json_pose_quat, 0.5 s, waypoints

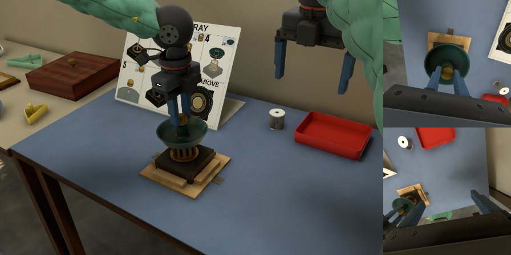R 814 -357 283, 0 0 -100, 0 -100 0, 110. L 731 -99 155, 0 0 -100, 100 -3 0, 29. Base. Camera 240 -564 570, 62 55 -55, 63 -78 -7
{"right": {"position": [0.814, -0.357, 0.283], "rotation": [0.000, -1.000, 0.000, 0.001], "gripper": 0.110}, "left": {"position": [0.731, -0.099, 0.155], "rotation": [0.002, 0.717, 0.697, 0.000], "gripper": 0.029}, "base": [0.000, 0.000, 0.000]}

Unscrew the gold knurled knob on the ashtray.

{"right": {"position": [0.813, -0.357, 0.283]}, "left": {"position": [0.731, -0.098, 0.156], "rotation": [0.002, 0.843, 0.539, -0.001], "gripper": 0.044}}
